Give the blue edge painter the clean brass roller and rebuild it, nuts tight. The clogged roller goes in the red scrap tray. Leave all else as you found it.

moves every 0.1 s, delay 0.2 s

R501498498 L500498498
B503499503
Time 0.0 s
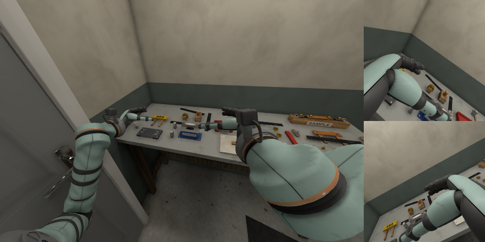C535 R520543316436528571575501567081t513490603i518589604m503590605e602528261 L463561355586523546548497412081t513510603i518411604m503411605e410612283 E523528

L501498499 B509496512
R501500500 B519491523
B528487534
B537485544
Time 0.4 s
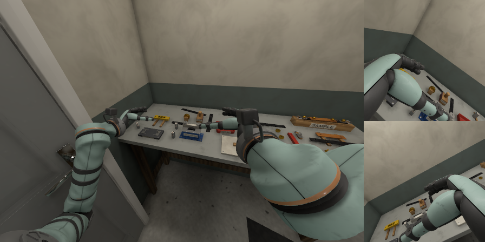C535 R520543317436528572575500567081t513490603i518589604m503590605e603528260 L464560355586522546548497412081t513510603i518411604m503411605e411613285 E523528

B544482553
L500500501 B551479560
B556478566
B559477571
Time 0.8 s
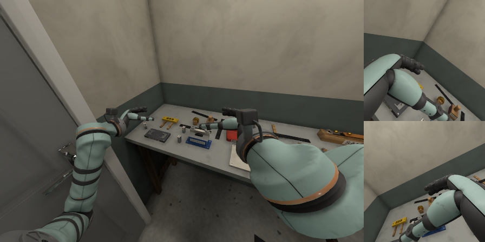C535 R520544317436528571575501567081t513490603i518589604m503590605e601529257 L463561355586523546548497412081t513510603i518411604m503411605e409612284 E523528

B561476573
B562476574
B561477572
B558477569
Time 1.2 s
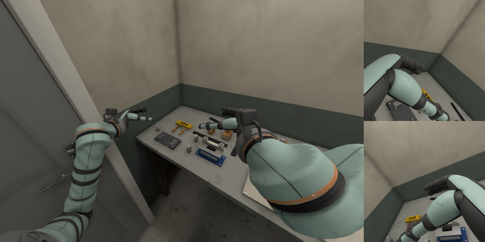C535 R520543317436528571575501567081t513490603i518589604m503590605e600529256 L463561355586523546548497412081t513510603i518411604m503411605e409613284 E523528

B553478564
B548481557
B541483549
B533486540
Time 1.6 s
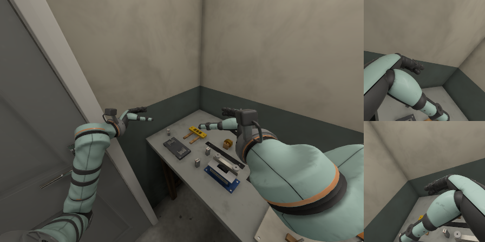C535 R520544316436528571575501567081t513490603i518589604m503590605e601528261 L463561355586523546548497412081t513510603i518411604m503411605e408612283 E523528

B524490530
B515494518
B506497507
hold
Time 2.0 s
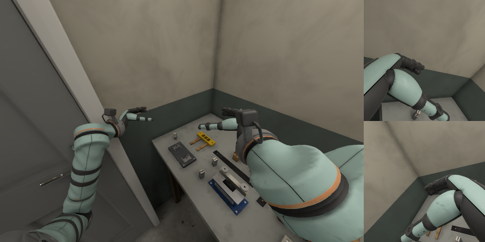C535 R520544316436528571575501567081t513490603i518589604m503590605e600528259 L463561354586523546548496412081t513510603i518411604m503411605e408612282 E523528

hold
hold
hold
hold
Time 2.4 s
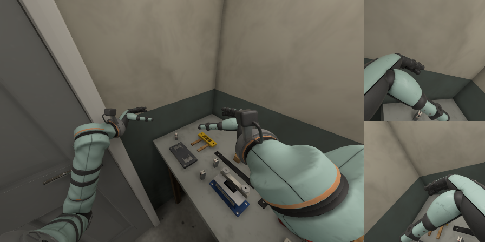C535 R520543316436528571575501567081t513490603i518589604m503590605e602528262 L463560355586522546548497412081t513510603i518411604m503411605e410613284 E523528

hold
hold
hold
R500496498 L500496498
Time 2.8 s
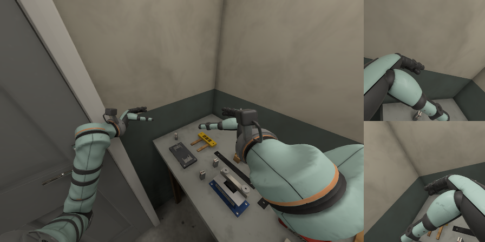C535 R520544316436528571575501567081t513490603i518589604m503590605e602528261 L463561355586523546548496412081t513510603i518411604m503411605e409612283 E523528

R500491498e499487495 L500491498e495490499
R500485497e498475491 L500484498e493481496
R500478496501500500500e498469489 L500477497501500500500e494475495
R500474496e498468488 L500473496e495473498
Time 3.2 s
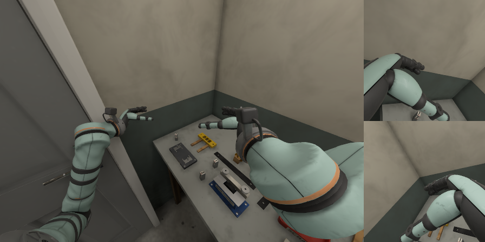C535 R520543317436528571575501567081t513490603i518589604m503590605e602528261 L463560356586522546548496412081t513510603i518411604m503411605e409613284 E523528

R500472498e498467488 L501472498e495472501
R501476500e498472490 L501476500e497475500
R502480500e499476492 L501479500e499478498
R502480499e498476493 L501479499e500479497
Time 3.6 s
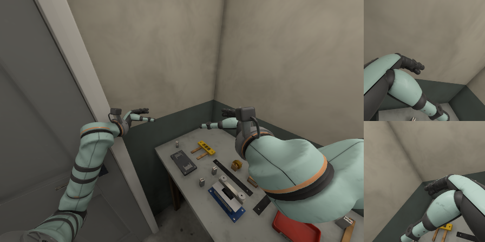C532 R522542321436528572575500567081t513490603i518589604m503590605e603524261 L466560361586522546548497412081t513510603i518411604m503411605e408611289 E523528

R501479498e498476493 L501479499e500479497
R500480498e498476494 L500479498e500479497
R500480498e498477494 L500480498e501480497
R501479499e498476494 L501480499e501479498
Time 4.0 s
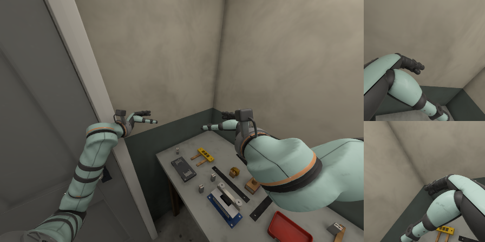C531 R524544325436528572575500566081t513490603i518589604m503590605e604522261 L467561365586522546547497412081t513510603i518411604m503411605e409611292 E523528

R502480500e498476494 L501480499e500479498
R501482499e498477495 L501481499e501480497
R501481499499500500500e498477496 L501481499e501480498
R501482499e498477496 L501482499e501481497
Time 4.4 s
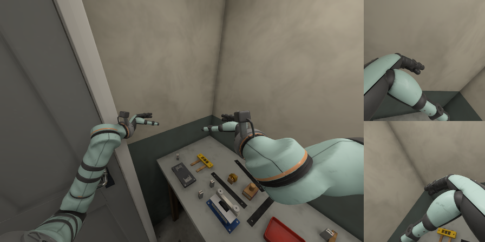C529 R526545329436528572575500566081t513490603i518589604m503590605e604521261 L469562368586522546547497412081t513510603i518411604m503411605e411612294 E523528

R501488499e497480498 L501488499e501485494
Re498488500 L501494499499500500500e501492496
L500498499
hold
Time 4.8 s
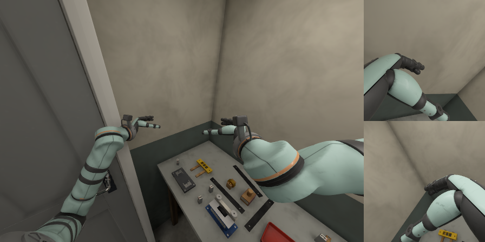C528 R527548331436528572575501566081t513490603i518589604m503590605e604520262 L470565370586522546547497412081t513510603i518411604m503411605e412613294 E523528

hold
hold
E499501
E484512
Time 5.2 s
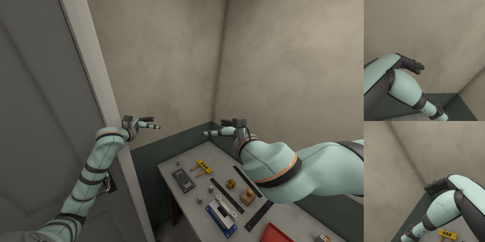C528 R527548331436529572575501566081t513490603i518589604m503590605e603519262 L470566370586523545547496412081t513510603i518411604m503411605e412612294 E523528

E455534
E422558
E399575
E394579
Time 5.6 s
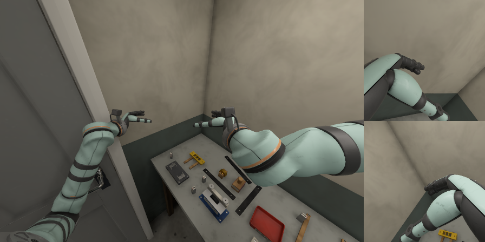C535 R510546335426528561564501577081t513490603i518589604m503590605e597517279 L448563365578522558561496421081t513510603i518411604m503411605e403609280 E514534

E410568
E442544
hold
hold
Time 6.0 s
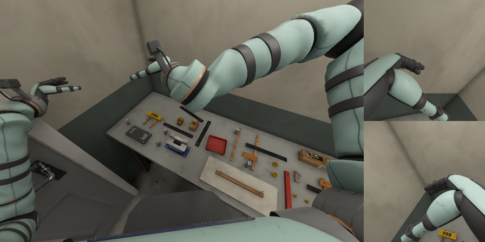C553 R468540335408528527528501596081t513490603i518589604m503590605e569511317 L399557338549522584587496451081t513510603i518411604m503411605e390604242 E491552

hold
hold
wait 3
R501499499499500501500
R501500499497501504500
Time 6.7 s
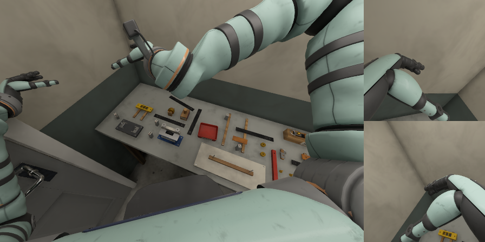C554 R464539334407528523525501597081t513490603i518589604m503590605e566510320 L395556334546522586589496454081t513510603i518411604m503411605e390603238 E488553

R500501499494502507500
R500504499490503511500
R499506499486504515500
R499507499482505519500
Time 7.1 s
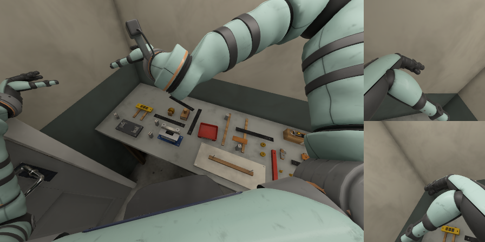C554 R463540334405521524527513596081t513490603i518589604m503590605e566513321 L395556334546522586589496454081t513510603i518411604m503411605e390603238 E488553

R500509499479506522500
R501511500476508526500
R502512501472510529500
R503514502469512532500 L502498499
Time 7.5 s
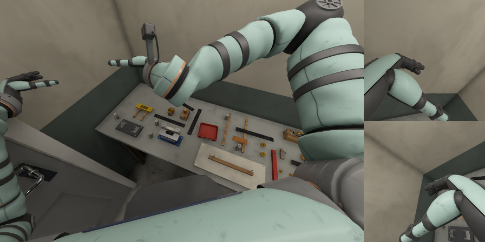C554 R463544334404500529526545586081t513490603i518589604m503590605e565521324 L395556334546522586589496454081t513510603i518411604m503411605e390603238 E488553

R506517503467514535500
R508519504464516538500
R510521505461518540500
R513525505459521541500e500550497
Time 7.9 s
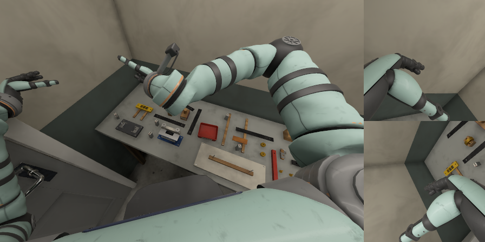C554 R464550337420474553504587549081t513490603i518589604m503590605e563538327 L395556334546522586589496454081t513510603i518411604m503411605e390603238 E488553

R516528504458524542500e500550493
R517530503458527544500e500553489
R518533502457529544500e501553484
R519535501457531544500e502553480
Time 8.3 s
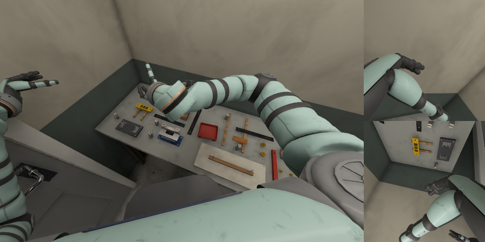C554 R471562340462481591452588498081t513490603i518589604m503590605e563560326 L395556334546522586589496454081t513510603i518411604m503411605e390603238 E488553

R520536500458533544500e503551475
R520536498460535543500e503548472
R520535496462537541500e502544469
R520534495463538539500e502541467
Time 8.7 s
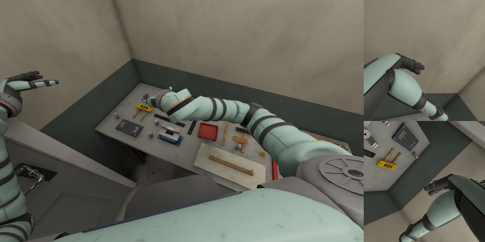C554 R481580341506534594405531495081t513490603i518589604m503590605e564584317 L395556334546522586589496454081t513510603i518411604m503411605e390603238 E488553

R519533495466539537500e502537466
R519531495469539534500e502533465
R519529495472538531500e501528465
R519526495475536527500e501524467
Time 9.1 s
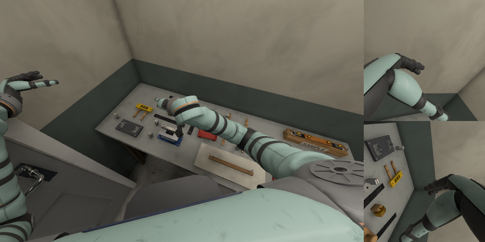C554 R489598338514584552414484549081t513490603i518589604m503590605e564602303 L395556334546522586589496454081t513510603i518411604m503411605e390603238 E488553

R519524495479534524500e501520469
R518522496482532521500e500517471
R516519496484529517500e499513475
R514516496487524513500e499510479
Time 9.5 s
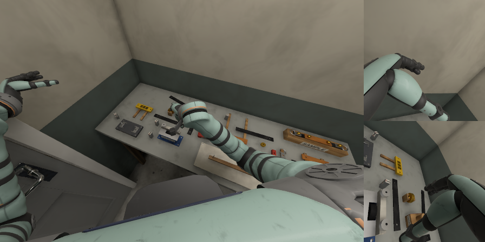C554 R497610335494599515461484591081t513490603i518589604m503590605e565613288 L395556334546522586589496454081t513510603i518411604m503411605e390603239 E488553

R512512497491520510500e499507482
R510509497493515508500e500505487
R507505498496509505500e500503492
R504502499498505502500e499502496
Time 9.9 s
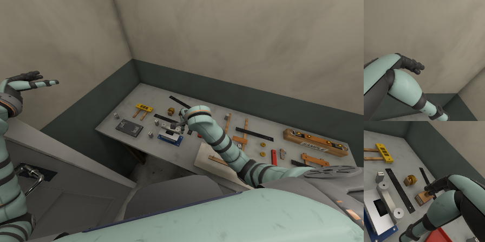C554 R502617333477597502497497600081t513490603i518589604m503590605e565618278 L395556334546522586589496454081t513510603i518411604m503411605e390603239 E488553

hold
hold
hold
hold
hold
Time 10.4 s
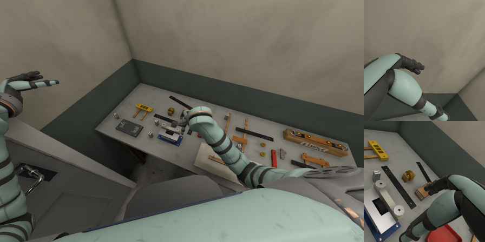C554 R503619333474597501504500600081t513490603i518589604m503590605e565619275 L395556334546522586589496454081t513510603i518411604m503411605e390603239 E488553

R502498499
R502497498
hold
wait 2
Rt500505501i500495501m500495500 L504501499498502502500t500495501i500505501m500505500
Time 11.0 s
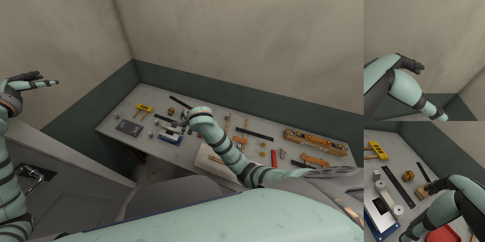C554 R503618333474597501503500600081t513490603i518589604m503590605e564619275 L395556334546522586589496454081t513510603i518411604m503411605e390603239 E488553

Rt500510501i500490501m500489500 L508505499496505504500t500490501i500510501m500511500
R500499500t500511501i500488501m500488500 L512509499494508506500t500489501i500512501m500512500
R500500500t500513500i500488500m500488500 L516513499492511507500t500487500i500512500m500512500
R500500499500501500500t500512500i500489500m500488500 L518515499491513508500t500489500i500511500m500512500
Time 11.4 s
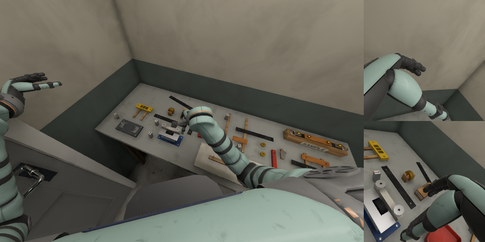C554 R503618333474597501503500600074t513496605i518582606m503583605e564619275 L397559334549528583586498450073t513504605i518418606m503417605e389602238 E488553

Rt500512500i500489500m500488500 L518516499490513509500t500489500i500511500m500512500
R500499500500501500500t500512500i500489500m500488500e502499503 L518516499490513509500t500488500i500511500m500512500
R500500500t500507500i500497500m500499500e504498505 L519515500490513509500t500493500i500503500m500501500
R500500500500501500500t501521496i500488498m500495499e502499503 L520515500489514509500t501479496i500512498m500505499
